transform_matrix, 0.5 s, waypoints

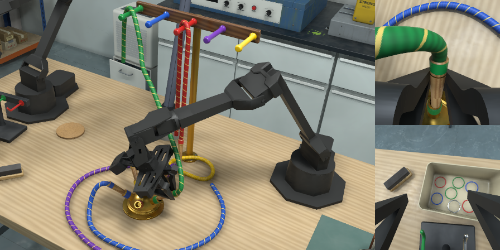R 322 -481 195, 52 16 -84, 11 -99 -11, 66. L 356 166 79, -22 38 -90, 97 6 -22, 11. Camera 1164 497 862, -78 -29 -55, -38 93 5
right matrix: 0.845 0.115 0.522 0.322 0.038 -0.987 0.156 -0.481 0.533 -0.112 -0.838 0.195; gripper: 0.066
left matrix: 0.031 0.974 -0.224 0.356 0.922 0.059 0.382 0.166 0.385 -0.218 -0.897 0.079; gripper: 0.011

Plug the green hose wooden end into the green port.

right matrix: 0.845 0.115 0.522 0.323 0.039 -0.987 0.155 -0.481 0.533 -0.111 -0.839 0.196
left matrix: 0.043 0.973 -0.225 0.353 0.915 0.052 0.400 0.173 0.401 -0.223 -0.888 0.075; gripper: 0.001
